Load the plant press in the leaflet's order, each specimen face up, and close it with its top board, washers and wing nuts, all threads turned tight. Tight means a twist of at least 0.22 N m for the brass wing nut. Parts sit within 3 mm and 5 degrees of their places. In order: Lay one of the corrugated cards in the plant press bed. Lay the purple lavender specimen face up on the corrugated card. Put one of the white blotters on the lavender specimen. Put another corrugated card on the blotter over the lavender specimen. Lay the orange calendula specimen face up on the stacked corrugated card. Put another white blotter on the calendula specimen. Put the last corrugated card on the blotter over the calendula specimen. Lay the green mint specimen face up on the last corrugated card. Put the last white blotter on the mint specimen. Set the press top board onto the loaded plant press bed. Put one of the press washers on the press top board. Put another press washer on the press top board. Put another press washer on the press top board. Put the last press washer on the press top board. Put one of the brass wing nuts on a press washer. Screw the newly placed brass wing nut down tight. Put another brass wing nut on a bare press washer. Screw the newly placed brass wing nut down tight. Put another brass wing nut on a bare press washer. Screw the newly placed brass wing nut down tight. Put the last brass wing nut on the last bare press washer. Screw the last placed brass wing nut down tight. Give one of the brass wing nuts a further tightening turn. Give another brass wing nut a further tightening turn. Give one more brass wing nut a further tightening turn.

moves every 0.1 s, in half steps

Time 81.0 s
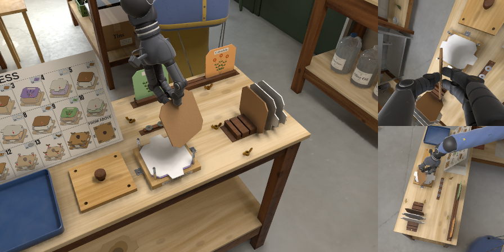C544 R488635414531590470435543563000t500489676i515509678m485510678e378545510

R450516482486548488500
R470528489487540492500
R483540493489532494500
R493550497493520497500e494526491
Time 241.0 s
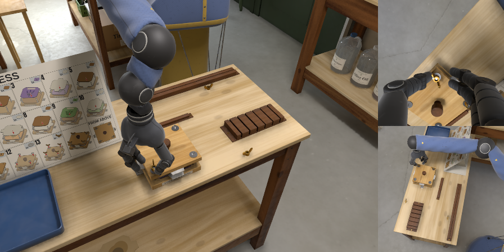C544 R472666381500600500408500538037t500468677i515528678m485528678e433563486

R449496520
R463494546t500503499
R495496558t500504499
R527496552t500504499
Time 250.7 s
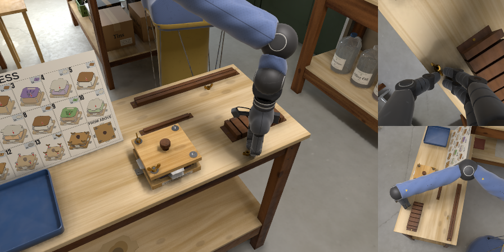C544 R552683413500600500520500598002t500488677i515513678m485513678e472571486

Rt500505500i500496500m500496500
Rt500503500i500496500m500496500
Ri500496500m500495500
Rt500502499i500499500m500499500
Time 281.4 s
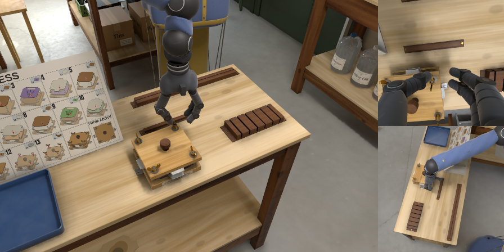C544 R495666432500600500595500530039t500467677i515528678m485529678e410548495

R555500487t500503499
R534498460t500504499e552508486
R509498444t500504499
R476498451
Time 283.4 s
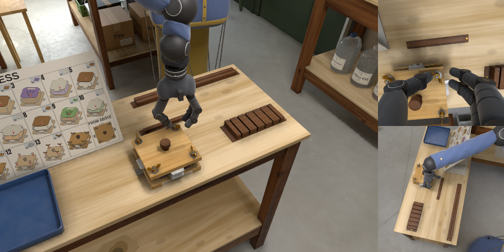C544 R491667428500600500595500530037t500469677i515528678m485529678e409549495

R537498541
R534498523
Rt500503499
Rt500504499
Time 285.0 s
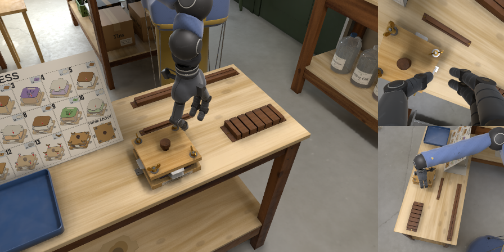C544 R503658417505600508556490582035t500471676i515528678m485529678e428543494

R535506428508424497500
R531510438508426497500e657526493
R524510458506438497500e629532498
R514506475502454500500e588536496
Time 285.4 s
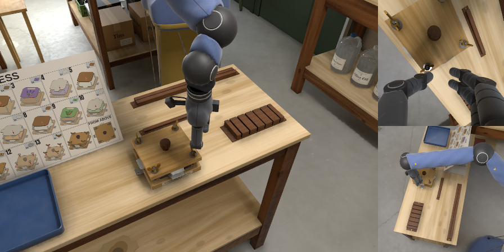C544 R509660404502599517509483598035t500471676i515528678m485529678e458547492

R505502491500474500500e547532492
hold
hold
R503498504
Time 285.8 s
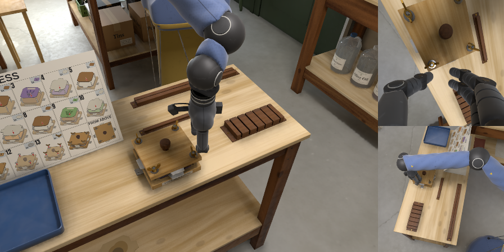C544 R509661403500598518497482598035t500471676i515528678m485529678e462549491

hold
hold
hold
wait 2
R501498504
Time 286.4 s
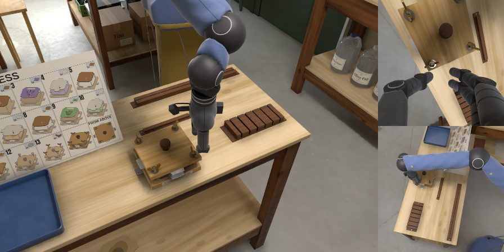C544 R509661403500598517497483598035t500471676i515528678m485529678e462549491

R499498504
hold
hold
hold
R503500504
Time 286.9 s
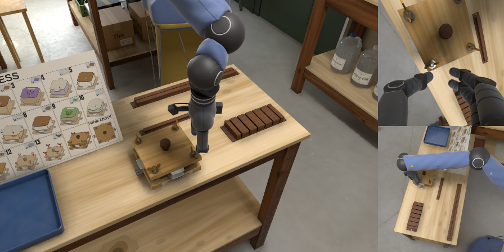C544 R509661403500598517497483598035t500471676i515528678m485529678e462549491

R501506504
R499508504
R499510504
R501508504e507526491
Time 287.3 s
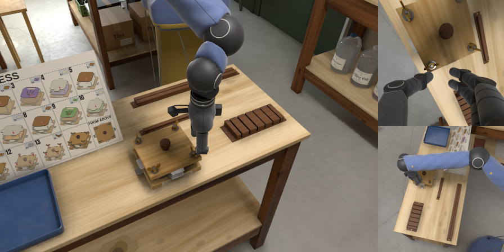C544 R509663403500598517497483598035t500471676i515528678m485529678e461550491

R501508504e507528491
R499508504e507526491
R501510504e509528491
R498508502
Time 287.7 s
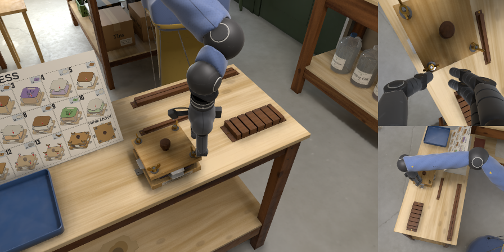C544 R509665403500598517497483598035t500471676i515528678m485529678e460553490

R494504501
R492498499
R490496500
R491498497500514500500t500499501
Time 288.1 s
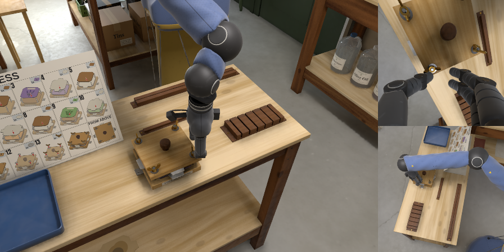C544 R507666402500598517497483598035t500471676i515528678m485529678e459554489

R493498495500532500500
R495498495500542500500
R493498495500546502500
R493500497500546502500t500499500
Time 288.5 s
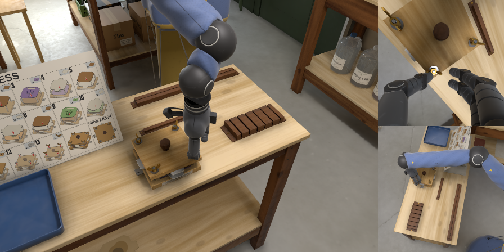C544 R507666401504599517522483596036t500470677i515528678m485529678e455557488

R494500501500548500500e472520490
R492500503500550500500
R488498504500554500500
R487498506500560502500
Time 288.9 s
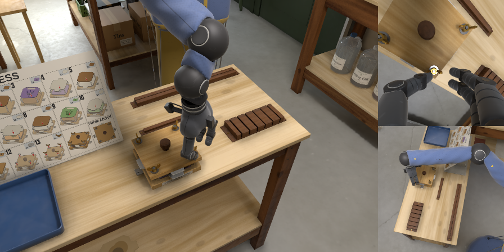C544 R508666399510599514552483584036t500469677i515528678m485529678e446559486

R485500506500570502500
R485500508502576502500
R485500510502578502500
R486498514502560502500
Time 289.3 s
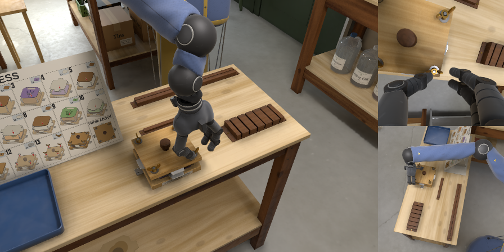C544 R508666397515599508584483552035t500470676i515528678m485529678e435564485

R502494510500474500500
hold
Rt500497501
R499498504
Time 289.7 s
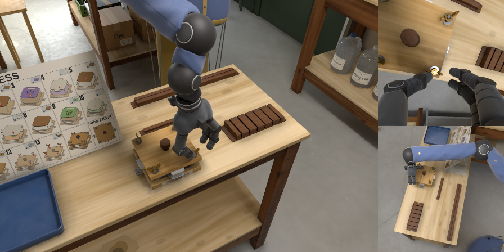C544 R508665398515599509577483562037t500469677i515528678m485529678e437563486

hold
hold
R498498502
R498494500
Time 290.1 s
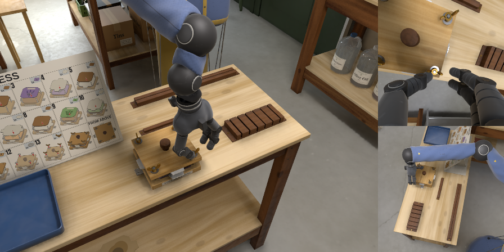C544 R508665398514599509577483561036t500470677i515528678m485529678e438564485

R496484503500500500500
R496474511
R489464530500496502500t500500499e483476509
R480464554500494502500t500501499e457466513
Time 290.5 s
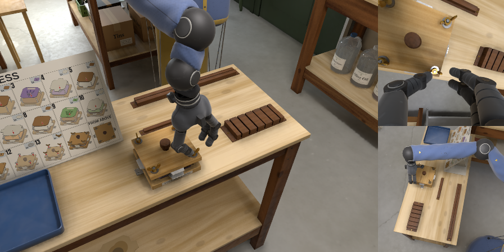C544 R506662400514599509577483562038t500468677i515528678m485529678e436560486

R472472577502494502500
R468486590502492502500e420472519
R469502588502492500500t500501500e429468522
R474510577504492499500
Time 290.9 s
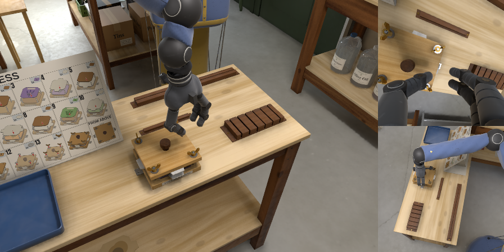C544 R500659416513599510573484566036t500469676i515528678m485529678e418552491

R481512556
R490510536502496502500
R497506519
hold
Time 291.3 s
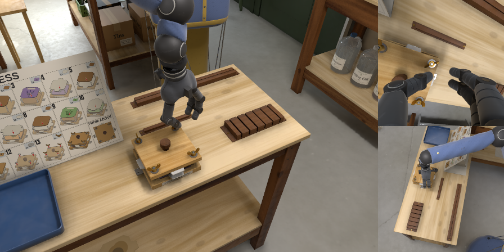C544 R497661424512599511571484568036t500470676i515528678m485529678e412551493

hold
R500496502
hold
hold
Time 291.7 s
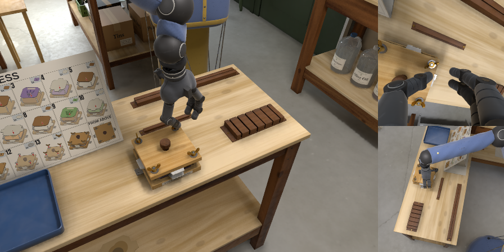C544 R497661424512599512571483568036t500470676i515528678m485529678e412551493

hold
hold
hold
R506498501
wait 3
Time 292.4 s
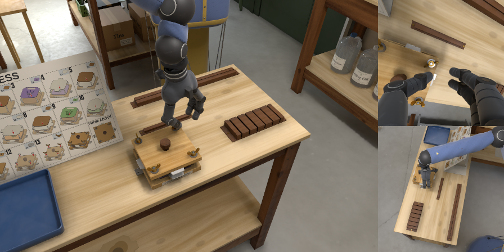C544 R498661424512599512571483568036t500470676i515528678m485529678e412551493

R501498504
R501502504
R503506504500498498500
R502510502
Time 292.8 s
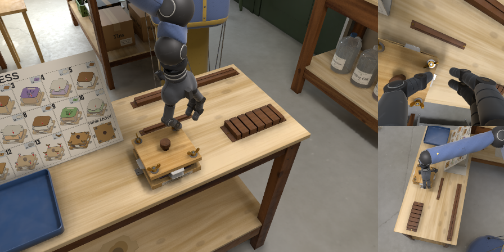C544 R498662424512598512571483569036t500470676i515528678m485529678e412552493

R502510502
R503508504
R503506504
R501508504
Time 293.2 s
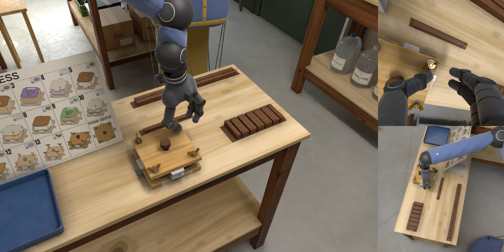C544 R498665424513598512571483569036t500470676i515528678m485529678e411554492

R500508502
R498508502
R497502505500498500500
R493498507500496500500
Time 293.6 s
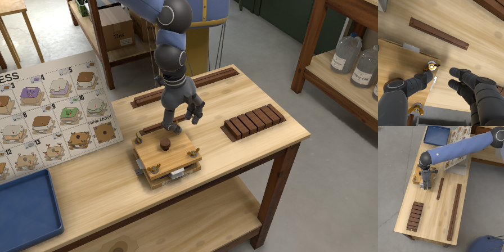C544 R497667425513598512570482569036t500470676i515528678m485529678e411555492

R491498508500502500500
R492498501500520500500
R493498497500536500500
R491498497500544500500
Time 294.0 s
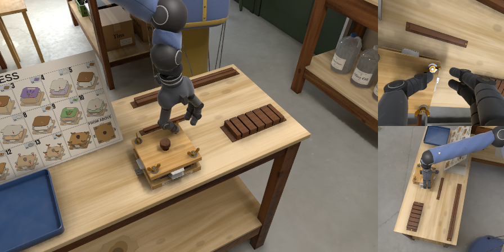C544 R496667424514598510580482557035t500471676i515528678m485529678e407556492

R490498502500546500500e470516503
R490498504500546500500e472516502
R493496505500548500500t500498501
R495498507500558500500
